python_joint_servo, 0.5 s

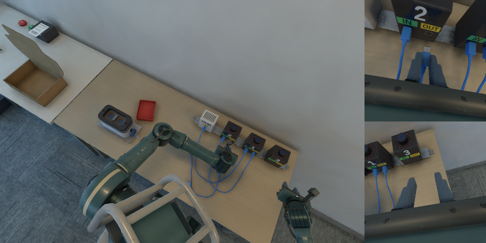R joints 83 86 -83 122 -119 56 44, 491 -374 996, 70 1 -72, 2 -100 0, 36. L joints 78 -1 -101 79 -145 79 96, 554 -72 859, 69 5 -72, 7 -100 -1, 15. Torso joints 368. Base. Camera 93 -24 1889, 40 21 -89, 55 -83 5
right.servo_j([1.456, 1.501, -1.445, 2.131, -2.079, 0.976, 0.764])
right.gripper.move(0.036)
left.servo_j([1.365, -0.015, -1.756, 1.387, -2.529, 1.379, 1.673])
left.gripper.move(0.015)
torso.move(0.368)
base.move(0.000, 0.000, 0.000)

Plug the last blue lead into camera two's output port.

left.servo_j([1.363, -0.031, -1.746, 1.278, -2.515, 1.315, 1.612])
left.gripper.move(0.000)
